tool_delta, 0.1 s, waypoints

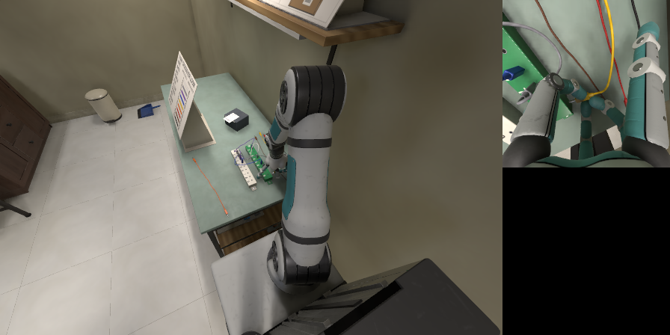R 137 752 579, 15 98 11, 56 0 -83, 8, tips 0 -12 133, 102 -33 138, 8 10 133, -7 9 132, -98 -32 140. Base. Head -25 51. Camera 780, 0 78 63, 100 0 0

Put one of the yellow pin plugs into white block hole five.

R497506513500482497492t500503498i502499499m498497498r502499499l500500500 B500499500 E501500
